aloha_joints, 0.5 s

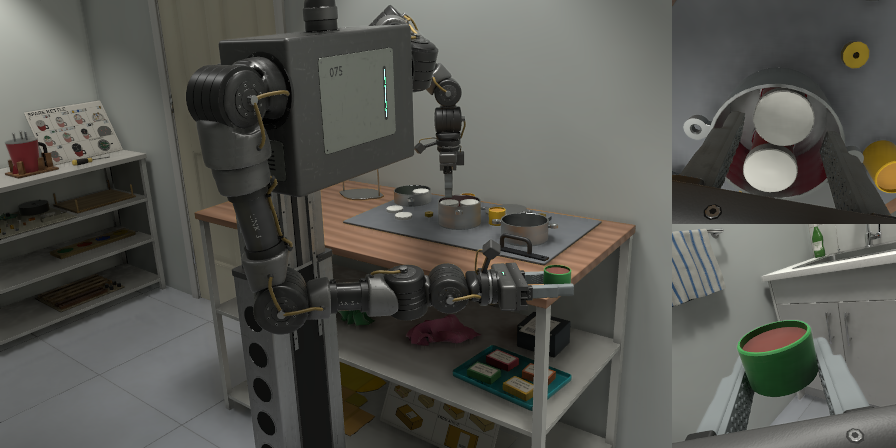R joints -1 -5 -46 92 9 -4 -5, 475 137 932, 80 61 0, 61 -80 0, 45. L joints 73 137 -126 108 -41 -1 86, -73 642 910, 0 0 -100, -50 87 0, 61. Torso joints 827. Base. Camera 898 -939 1438, -64 70 -32, 76 65 -7
[1.268, 2.394, -2.201, 1.889, -0.709, -0.021, 1.503, 0.55, -0.014, -0.088, -0.803, 1.602, 0.154, -0.069, -0.081, 0.41, 0.827, 0.000, 0.000, 0.000]

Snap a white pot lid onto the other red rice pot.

[1.268, 2.397, -2.203, 1.887, -0.707, -0.019, 1.499, 0.55, -0.015, -0.087, -0.804, 1.604, 0.154, -0.069, -0.082, 0.36, 0.827, -0.071, -0.001, 0.026]
